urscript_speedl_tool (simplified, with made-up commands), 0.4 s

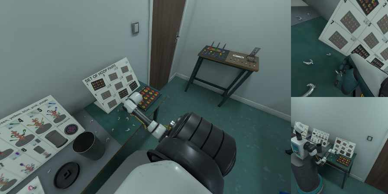R -146 660 474, 0 100 0, -72 0 70, 4, tips 18 33 106, 18 61 108, 6 43 74, -10 40 66, -22 39 60. Base. Head -48 47. Camera 664, 0 74 68, 100 0 0

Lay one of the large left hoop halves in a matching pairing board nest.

speedl(in_tool([-0.001, -0.001, 0.019, 0.00, 0.00, 0.00]), a=5)
rq_move(243)
set_thumb([0.000, 0.000, 0.000])
set_index([0.000, 0.000, 0.000])
set_middle([0.000, 0.000, 0.000])
set_ring([0.000, 0.000, 0.000])
set_little([0.000, 0.000, 0.000])
set_base([0.000, 0.000, 0.000])
set_head([0.00, 0.00])
